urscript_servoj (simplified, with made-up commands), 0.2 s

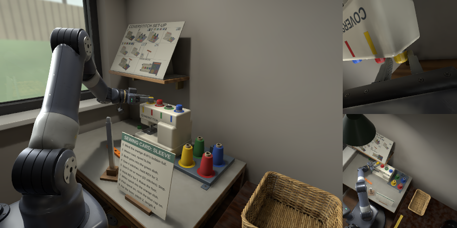R joints -40 41 85 -96 67 125, 616 200 259, 87 -47 -14, 47 88 0, 35. Torso joints 421. Base. Camera -62 -491 520, 73 59 -33, 64 -77 4
servoj([-0.6985, 0.7113, 1.4790, -1.6755, 1.1779, 2.1818])
rq_move(173)
set_torso([0.421])
set_base([0.000, 0.000, 0.0000])

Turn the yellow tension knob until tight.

servoj([-0.6527, 0.7225, 1.4586, -1.6979, 1.1410, 2.1762])
rq_move(174)
set_base([0.000, 0.000, 0.0005])
